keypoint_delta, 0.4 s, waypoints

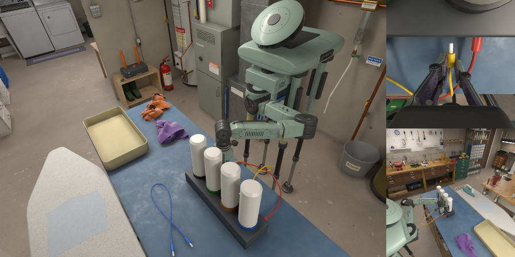R 69 882 745, 0 100 0, -56 0 83, 12. Base. Camera 922, -6 64 77, 100 9 0

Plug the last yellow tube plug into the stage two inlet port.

R493499494493500508506501487 B500500500
